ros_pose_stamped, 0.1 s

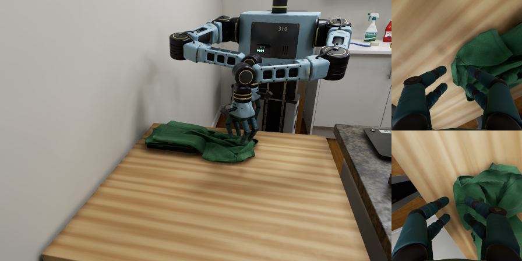R 351 -24 951, 0 0 -100, 98 -21 0, 26, tips 19 -21 131, 19 21 131, -19 21 131, -19 -21 131. L 517 -3 951, 0 1 -100, -46 -89 0, 36, tips 18 26 132, 19 -26 131, -19 -26 131, -19 26 131. Base. Camera 1440 271 1425, -81 -39 -43, -43 90 -2
right_pose: {position: {x: 0.3509, y: -0.0243, z: 0.9510}, orientation: {x: -0.778, y: -0.628, z: 0.000, w: 0.001}}
right_gripper: {position: 0.0257}
right_thumb: {thumb_x: 0.0185, thumb_y: -0.0210, thumb_z: 0.1308}
right_index: {index_x: 0.0186, index_y: 0.0209, index_z: 0.1308}
right_middle: {middle_x: -0.0186, middle_y: 0.0209, middle_z: 0.1311}
right_ring: {ring_x: -0.0186, ring_y: -0.0208, ring_z: 0.1309}
left_pose: {position: {x: 0.5167, y: -0.0025, z: 0.9513}, orientation: {x: -0.971, y: 0.238, z: 0.001, w: 0.002}}
left_gripper: {position: 0.0358}
left_thumb: {thumb_x: 0.0185, thumb_y: 0.0260, thumb_z: 0.1316}
left_index: {index_x: 0.0186, index_y: -0.0260, index_z: 0.1313}
left_middle: {middle_x: -0.0186, middle_y: -0.0260, middle_z: 0.1312}
left_ring: {ring_x: -0.0186, ring_y: 0.0257, ring_z: 0.1311}
base: {forward: 0.0000, left: 0.0000, turn_left: 0.000}

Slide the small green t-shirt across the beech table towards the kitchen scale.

right_pose: {position: {x: 0.3524, y: -0.0264, z: 0.9426}, orientation: {x: -0.778, y: -0.628, z: 0.000, w: 0.001}}
right_gripper: {position: 0.0259}
right_thumb: {thumb_x: 0.0185, thumb_y: -0.0212, thumb_z: 0.1309}
right_index: {index_x: 0.0186, index_y: 0.0213, index_z: 0.1309}
right_middle: {middle_x: -0.0186, middle_y: 0.0215, middle_z: 0.1308}
right_ring: {ring_x: -0.0186, ring_y: -0.0207, ring_z: 0.1307}
left_pose: {position: {x: 0.5167, y: -0.0021, z: 0.9427}, orientation: {x: -0.971, y: 0.238, z: 0.001, w: 0.003}}
left_gripper: {position: 0.0319}
left_thumb: {thumb_x: 0.0185, thumb_y: 0.0240, thumb_z: 0.1316}
left_index: {index_x: 0.0186, index_y: -0.0240, index_z: 0.1313}
left_middle: {middle_x: -0.0186, middle_y: -0.0250, middle_z: 0.1312}
left_ring: {ring_x: -0.0186, ring_y: 0.0247, ring_z: 0.1311}
